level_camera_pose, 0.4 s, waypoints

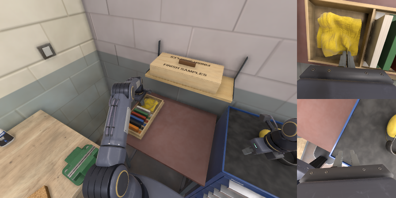R 429 525 214, -2 99 17, 99 0 10, 24. L -49 739 691, 15 99 -2, -43 5 -90, 3. Base. Camera 777, 0 70 71, 100 0 0
R607631303498599517599500510024 L488685423515599498457505410003 B500500500

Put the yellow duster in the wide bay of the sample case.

L486684419515599499457505410000
